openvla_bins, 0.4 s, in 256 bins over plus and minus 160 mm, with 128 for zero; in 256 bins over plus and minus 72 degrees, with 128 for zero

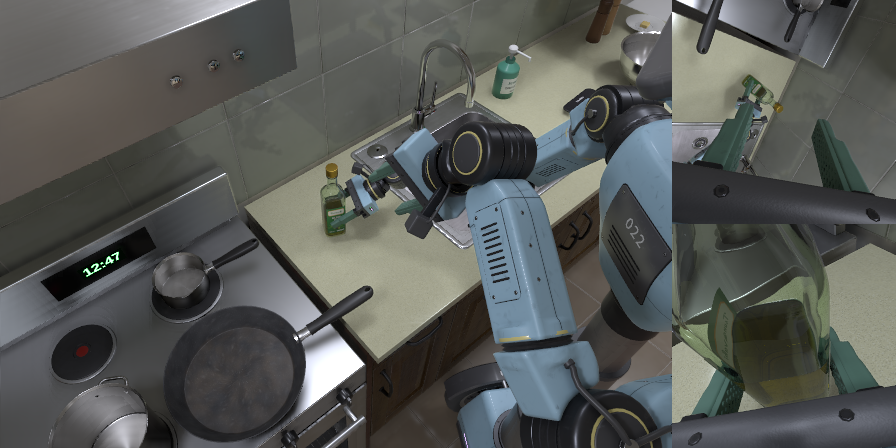R -10 -27 1368, -83 51 24, -27 -74 62, 61. L 81 -48 725, -43 14 89, -63 -75 -19, 53. Camera 1111, -4 -63 -77

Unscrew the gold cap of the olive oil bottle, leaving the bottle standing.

128 131 134 128 128 128 119 107 122 105 135 119 142 122
